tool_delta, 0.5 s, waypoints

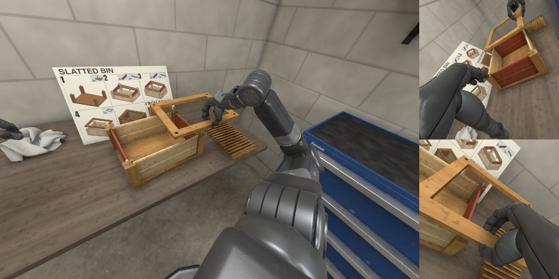R 42 303 453, -11 99 7, -57 -13 81, 24, tips 17 29 123, 24 68 125, 7 69 125, -10 43 56, -22 42 51. L -423 262 189, 20 94 29, -53 35 -77, 96, tips 15 12 123, 21 -106 124, 4 -106 125, -13 -107 122, -28 -104 102. Base. Head -54 36. Camera 475, 9 65 75, 99 -13 0

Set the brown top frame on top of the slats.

R623494508500501496486t502523492i498485495m499484492r500499500l501500501 L500500500 B500500500 E501500
